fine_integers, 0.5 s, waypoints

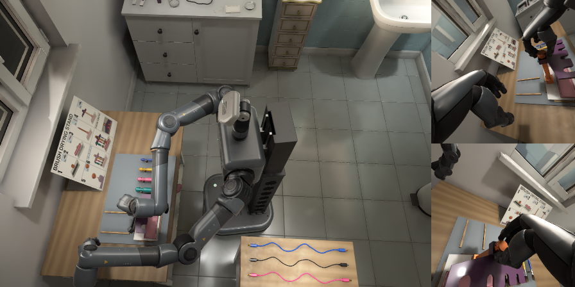R 547 207 229, 0 -1 -100, 81 -58 0, 25, tips 15 25 124, 25 67 125, 6 66 125, -13 40 60. L 660 375 277, -1 -1 -100, -44 90 0, 46, tips 17 -15 124, 26 -78 125, 6 -78 125, -13 -40 66. Base. Camera 204 591 1597, -4 -44 -90, -99 10 -1
54729,20687,22949,27911,14296,-102,2535,1544,2473,12382,2534,6709,12491,560,6608,12485,-1327,4041,5966,66043,37489,27666,6990,-30521,47,4602,1663,-1530,12365,2636,-7784,12472,560,-7780,12468,-1310,-4009,6633,0,0,0

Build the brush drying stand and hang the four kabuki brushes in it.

54569,20569,22883,18597,25325,-108,3477,1676,2032,12382,2541,7132,12485,560,7202,12476,-1326,4043,6483,66077,37398,27666,6989,-30518,36,4615,1673,-1492,12365,2658,-7709,12469,560,-7703,12461,-1336,-4006,6575,1,1,-5
